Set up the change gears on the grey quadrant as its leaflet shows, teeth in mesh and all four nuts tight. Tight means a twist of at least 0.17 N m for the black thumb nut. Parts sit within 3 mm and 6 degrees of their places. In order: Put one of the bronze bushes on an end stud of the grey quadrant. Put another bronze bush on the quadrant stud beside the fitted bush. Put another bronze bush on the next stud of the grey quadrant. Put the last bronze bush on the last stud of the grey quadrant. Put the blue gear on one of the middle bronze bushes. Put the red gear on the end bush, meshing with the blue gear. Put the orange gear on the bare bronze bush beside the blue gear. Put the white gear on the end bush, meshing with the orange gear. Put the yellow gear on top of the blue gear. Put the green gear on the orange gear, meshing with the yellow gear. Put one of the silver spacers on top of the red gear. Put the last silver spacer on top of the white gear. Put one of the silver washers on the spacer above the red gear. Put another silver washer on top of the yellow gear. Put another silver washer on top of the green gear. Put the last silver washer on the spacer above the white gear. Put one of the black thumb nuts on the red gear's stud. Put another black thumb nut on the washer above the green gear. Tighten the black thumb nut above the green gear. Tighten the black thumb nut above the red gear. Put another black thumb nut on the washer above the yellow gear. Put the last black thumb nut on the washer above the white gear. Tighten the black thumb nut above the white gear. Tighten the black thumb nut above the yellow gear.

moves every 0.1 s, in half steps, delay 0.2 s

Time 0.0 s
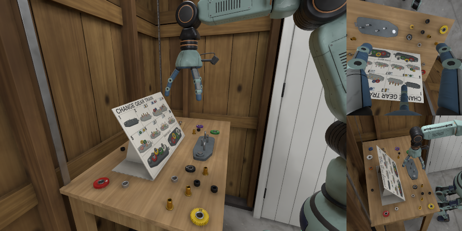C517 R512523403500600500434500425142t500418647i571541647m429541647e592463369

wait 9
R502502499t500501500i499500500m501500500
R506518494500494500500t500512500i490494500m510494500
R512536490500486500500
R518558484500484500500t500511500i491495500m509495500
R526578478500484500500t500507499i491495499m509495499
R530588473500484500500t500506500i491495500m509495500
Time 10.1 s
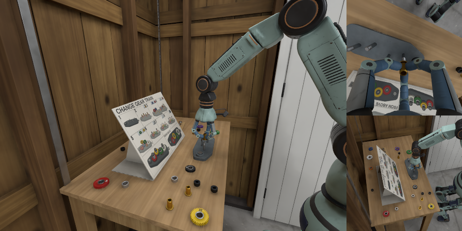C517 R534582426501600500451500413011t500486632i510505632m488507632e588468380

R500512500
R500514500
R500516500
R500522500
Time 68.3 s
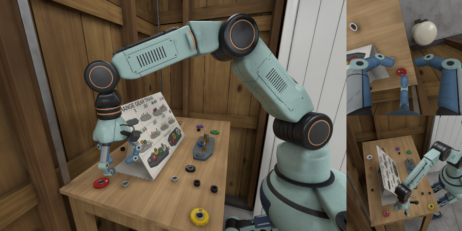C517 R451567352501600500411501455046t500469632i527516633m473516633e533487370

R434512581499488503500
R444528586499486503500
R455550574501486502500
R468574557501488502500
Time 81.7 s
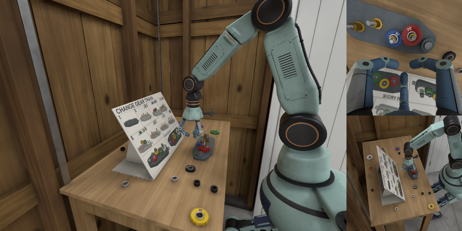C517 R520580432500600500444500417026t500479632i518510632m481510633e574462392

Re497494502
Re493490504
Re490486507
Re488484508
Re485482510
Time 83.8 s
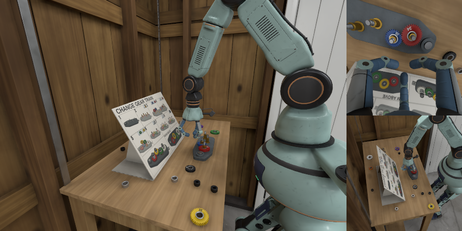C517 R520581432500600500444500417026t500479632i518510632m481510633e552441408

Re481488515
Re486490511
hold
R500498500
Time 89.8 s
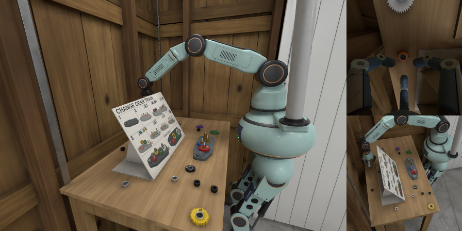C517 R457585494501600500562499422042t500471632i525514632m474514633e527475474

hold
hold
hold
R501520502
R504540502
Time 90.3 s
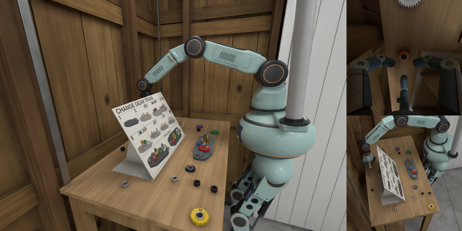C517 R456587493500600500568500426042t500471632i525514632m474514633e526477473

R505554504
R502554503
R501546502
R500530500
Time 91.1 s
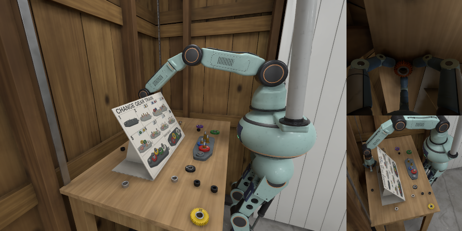C517 R457601494500600500568500426042t500471632i525514632m474514632e524486474

Rt500506500i496498500m504498500
hold
hold
Rt500498500i496498500m499501500
Rt500498500i500500501m501500500
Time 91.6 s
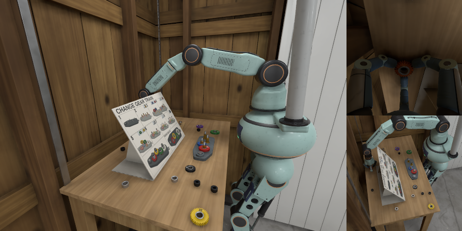C517 R457601494500600500567500426036t500474633i521512632m476514632e524486474

Rt500502498i496498498m505497498
Rt500507496i492496495m510494495
Rt500510495i488493492m513492492
Rt500509496i489494493m512493493
Rt500505499i493496497m508495497
hold
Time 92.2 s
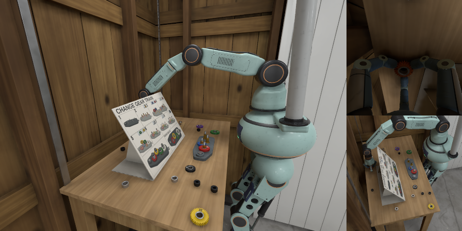C517 R457601494500600500568500426033t500475631i520511631m478513631e524486474

Rt500505498
Rm508495496
R500500500
R500492500
R500482500
R500464500
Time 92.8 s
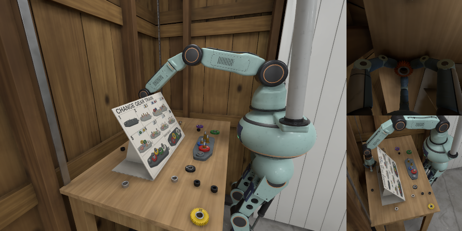C517 R457601494500600500568500426034t500475632i520511631m477513632e524486474

R500450500500496500500
R500432500
R502418499499496498500
R502412499499496498500
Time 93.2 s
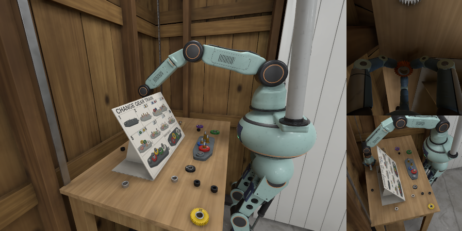C517 R457594494500600500568501427034t500475632i520511631m477513632e525481474

R504410499500496500500t500506497m509495495
R506408498500496500500i493497497
R507408496499496498500
R507410496499496498500i492496496m510494495
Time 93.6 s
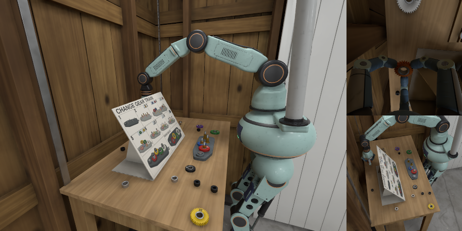C517 R457573494499600500571501429033t500475632i520511631m478513632e531466472

R508410495499496498500t500507496i490495494m511493494
R511410495500496500500t500508496i489495494m512493493
R515412493500496500500
R520412490499496498500t500506497i491496496m510494495
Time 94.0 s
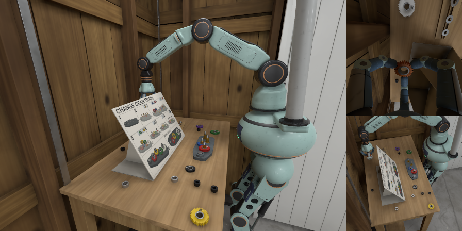C517 R459553493500600500573500431033t500475632i520511631m478513632e537455470

R523412487499496498500i493497497m509495496
R528416484499496498500i491496496m510494495
R536420479499496498500t500507496i490495494m511493493
R547428474500494500500t500506497i491496495m510494494
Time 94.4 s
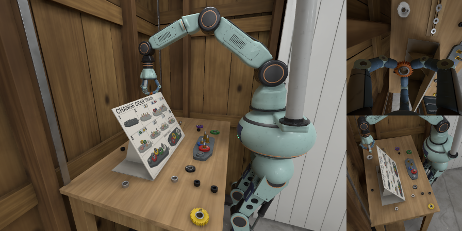C517 R463534490499600500575500434033t500475632i520511632m478513632e545445467

R557442467t500507496i490495494m511493493
R568462461501496497500t500508496i489495494m512493493
R575480458501496497500
R579492456499496498500
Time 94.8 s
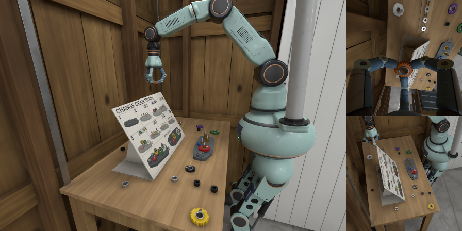C517 R474520484499600500577501436033t500475632i520511631m478513631e558433462

R580498455499496498500
R580500455499496498500
R580502455499496498500
R579514456499496498500
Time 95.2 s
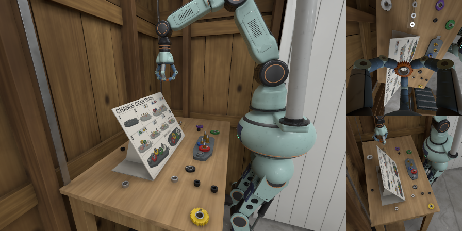C517 R489518475500600500579500438033t500475632i520511631m478513631e570425459

R574526459499496498500
R563544464499496498500
R554562470500496500500
R541576475500496500500
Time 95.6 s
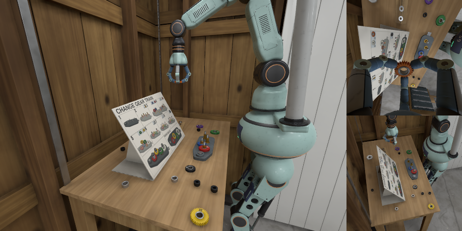C517 R508522465500600500581500441033t500475632i520511631m478513631e585419454

R533582481499496498500
R525586486499496498500
R520588490500496500500
R515588490500496500500
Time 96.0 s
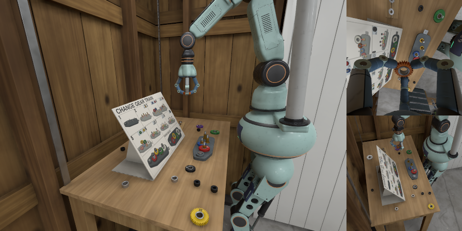C517 R516536460500600500582500443033t500475632i520511631m478513631e583419454

R512588492500496500500
R507588496501496502500
R503588498501496502500
R503584498500496500500
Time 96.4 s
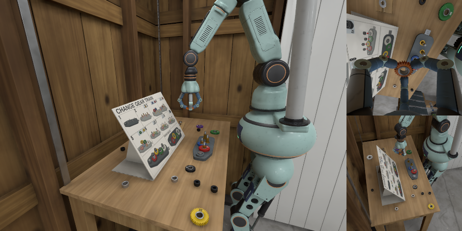C517 R519558458501600500584499446033t500475632i520511631m478513631e568426454

R502578499498496501500
R500562500499496503500
R501544502501496502500
R500522500
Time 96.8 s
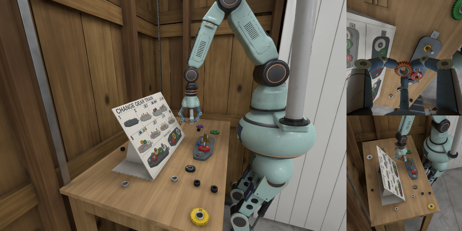C517 R520576458501600499586499449033t500475632i520511631m478513631e554435456

R500506500t500505498i493497497m508495496
hold
hold
hold
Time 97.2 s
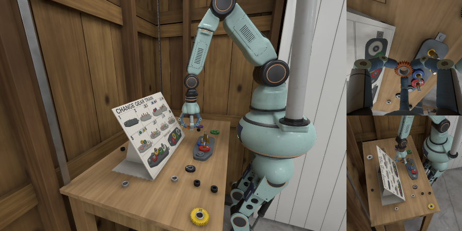C517 R520580458500600500587500450033t500475632i520511631m478513631e552437456

hold
R498498501e510502501
Re517506501
R502498499e523510499
Re531510499
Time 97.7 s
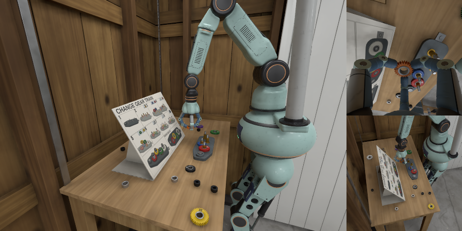C517 R519580458500600500586500450033t500475632i520511632m478513632e553437456

Re533514500
Re537516498
Re539518498
Re541522497
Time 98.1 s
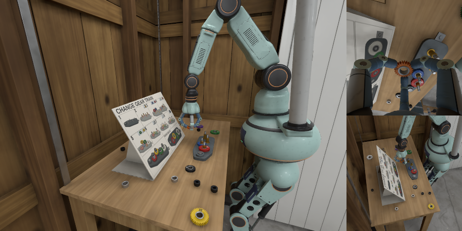C517 R520580458500600500586500450033t500475632i520511632m478513632e558439456

Re541524497
Re541524497
Re538526497
R500500500e537526498
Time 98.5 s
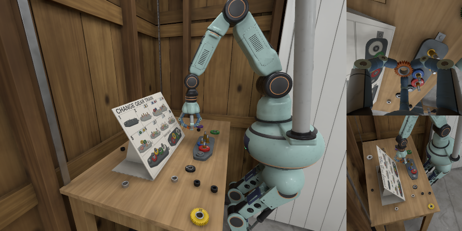C517 R520580458500600500586500450033t500475632i520512632m478513632e569445455

Re534526497
Re532526498
Re529528498
Re528528499
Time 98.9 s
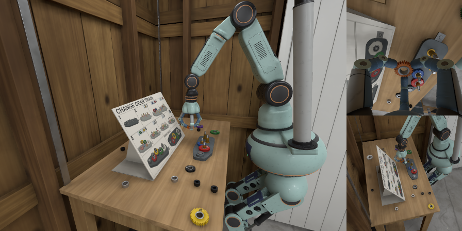C517 R520580458500600500586500450033t500475632i520512632m478513632e577451454

Re528528499
R500502500e525528498
Re521524499
Re519520500
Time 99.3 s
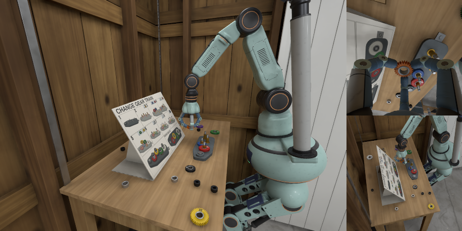C517 R520580458500600500586500450033t500475632i520512632m478513632e581455454

Re514518500
Re512516500
R500502500
Re504508499
